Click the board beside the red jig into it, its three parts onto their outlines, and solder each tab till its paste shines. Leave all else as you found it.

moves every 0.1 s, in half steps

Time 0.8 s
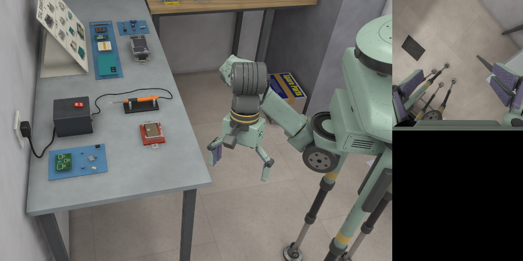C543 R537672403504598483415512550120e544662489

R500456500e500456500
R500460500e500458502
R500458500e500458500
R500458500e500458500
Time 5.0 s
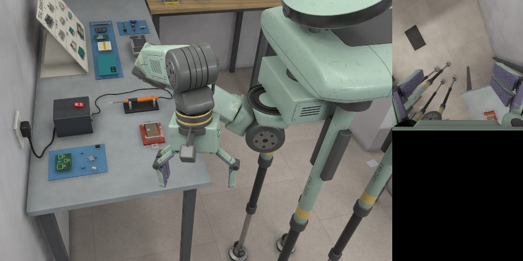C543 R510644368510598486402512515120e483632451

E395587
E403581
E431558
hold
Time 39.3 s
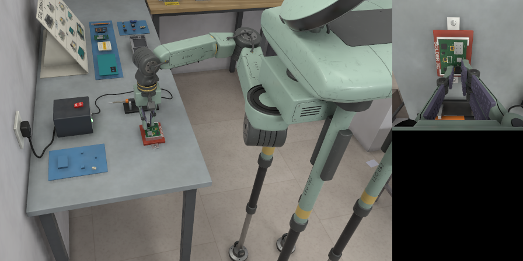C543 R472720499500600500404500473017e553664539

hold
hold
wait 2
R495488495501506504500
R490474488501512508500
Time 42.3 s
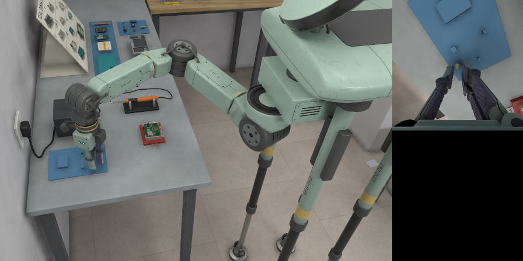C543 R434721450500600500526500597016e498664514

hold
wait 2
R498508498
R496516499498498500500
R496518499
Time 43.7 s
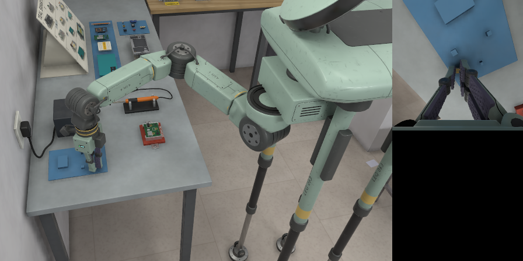C543 R433725450500600499525501597007e498666514

hold
hold
hold
hold
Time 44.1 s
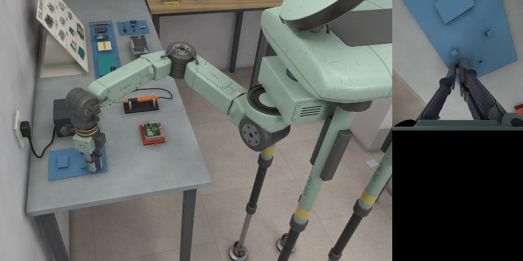C543 R433725450500600499525501597006e498666514

hold
hold
R505486505501502504500
R512472512502508512500
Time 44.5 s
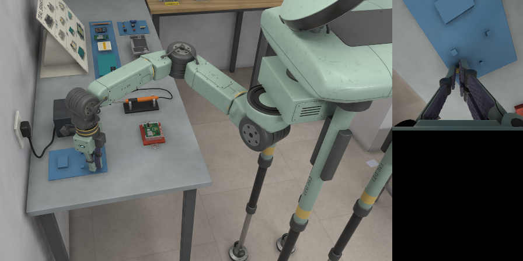C543 R434724450499600500525501597006e498666515

R521464525504518524500e545480536
R531466535505526536500
R544466551503534546500
R559466566499540549500
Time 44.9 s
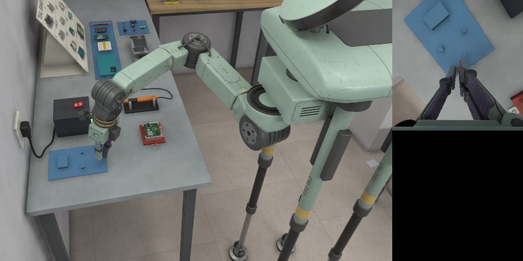C543 R440717457475597505541506591006e512661525

R572468578492546542500
R579476585486548531500
R584484588480548514500
R590492591477550496500
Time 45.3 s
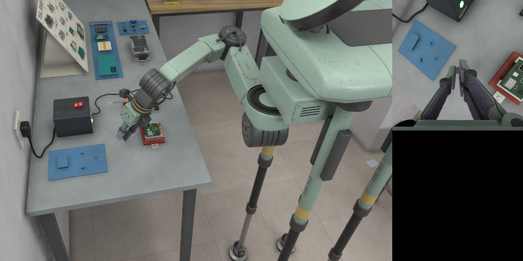C543 R456712475455589509565526571006e543662537

R585502586473550477500
R575510573475546464500
R562516560477542455500
R549522544483534454500
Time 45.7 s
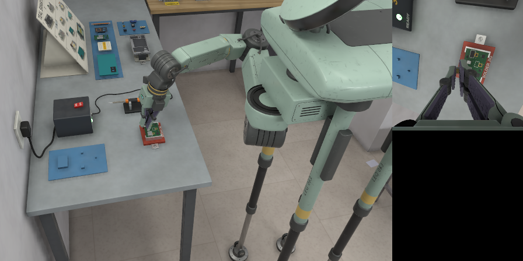C543 R472713490476597505589520541006e560665540

R532524529488526459500
R517520517492518469500
R510518508497512482500
R505516503498506490500
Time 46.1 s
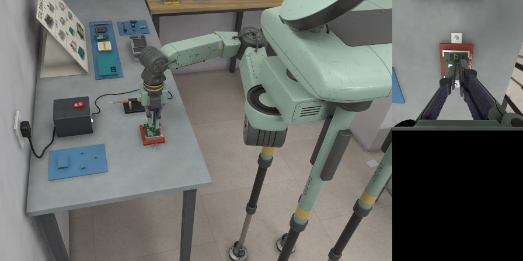C543 R477717495498600500596502526006e556663539

R502510502
R500504500
hold
hold
hold
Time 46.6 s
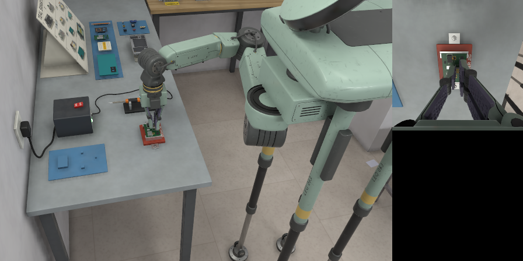C543 R477719495500600500597500525006e556663539

R500506500
R500510500
R500510500
R500508498
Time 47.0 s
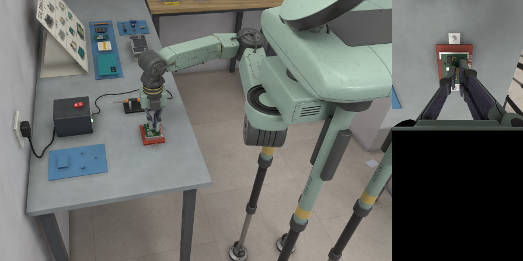C543 R477720495500600500597500526006e556664539

R500508498e498512502
R500510498
R500516500
R500522500
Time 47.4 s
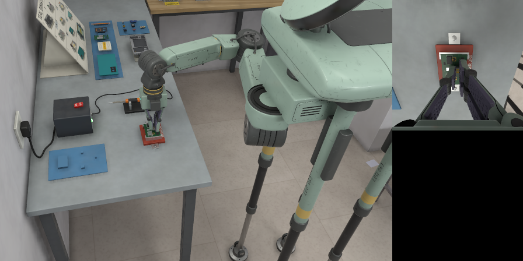C543 R477721495500600500597500526006e555665540

R500528498
R500532498
R500534498
hold
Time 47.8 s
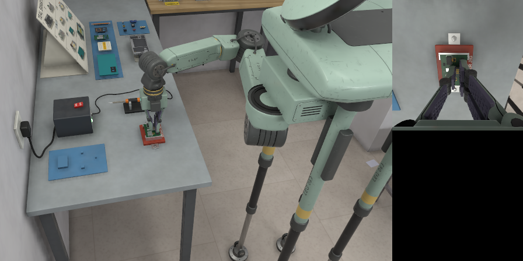C543 R477721495499600500597501525006e555666540

hold
R500522500
R498514500
R498510500
R498504500
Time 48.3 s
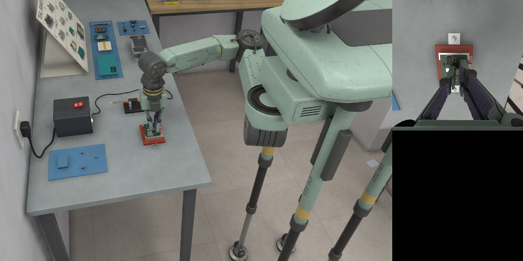C543 R477721495500600500597500526006e555666540

R498500500
R498498500
hold
hold
R498498500500502502510
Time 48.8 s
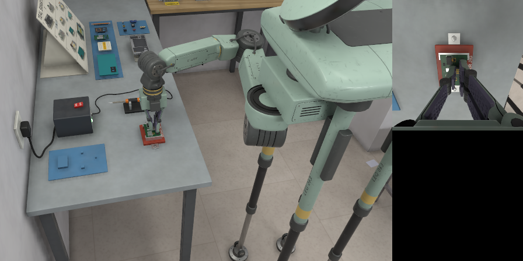C543 R477721495500600500597500526006e555665540

R498498500500502502508
R500498500500500500500
hold
hold
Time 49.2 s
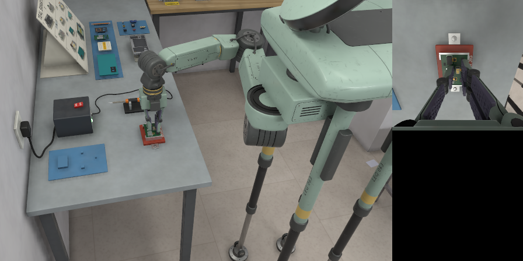C543 R477721495500600500597500525014e555665540

hold
hold
R499484504498496502500
R500468512499488506500
R500462522499474514500
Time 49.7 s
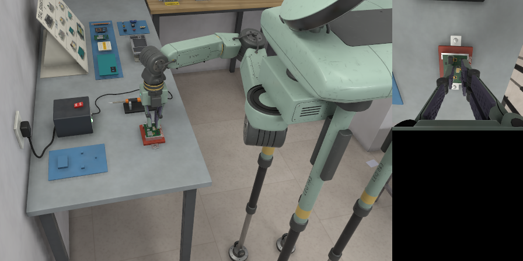C543 R477717497497600499595503531014e557665540

R500468533498462521500
R498474543499452527500
R497478547500448531500e567556500
R498486533502464520500e535566502
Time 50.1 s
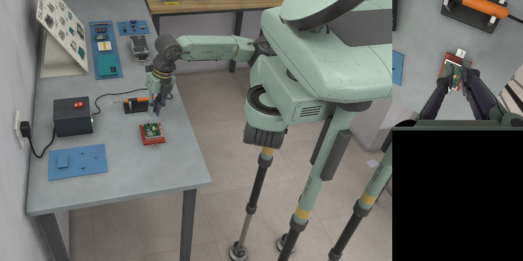C543 R477711505479598494577520560014e570672540

R498496513501486508500
Re476568502
Re467578500
R500502500500500500522e467576496
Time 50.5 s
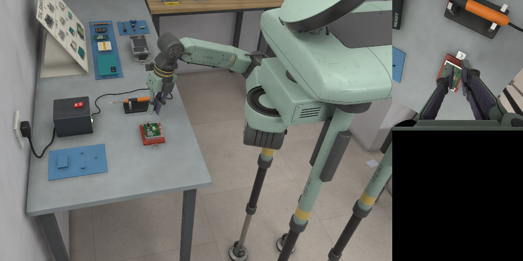C543 R476711506477597494575521562014e568686540

R499496514501486508500e499542494
R497496537504464522500e539542491
R494490556510450533500e556548485
R495492562513446536500e547580477
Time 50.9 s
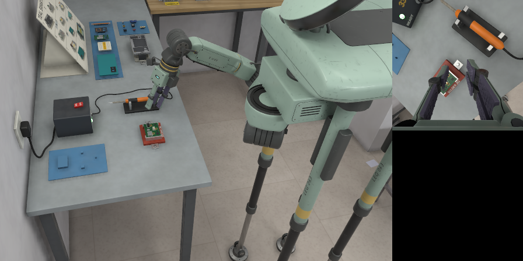C543 R476710514464593491552528580036e573696538

R493496560517446537500e516612466
R491500561519446537500e492628457
R488504557524448538500e476626450
R488508553526450540500e483602450
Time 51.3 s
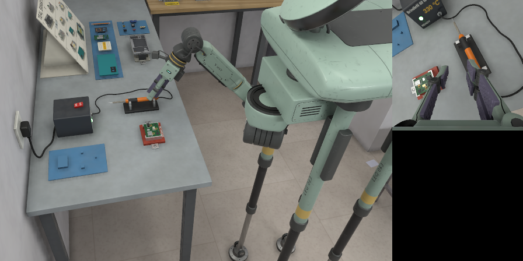C543 R474710526444581485510525596036e573720530

R486512545525456538500e490578455
R485512539527462536500e497558462
R485514527524468530500e500544467
R487512517519476523500e495534472
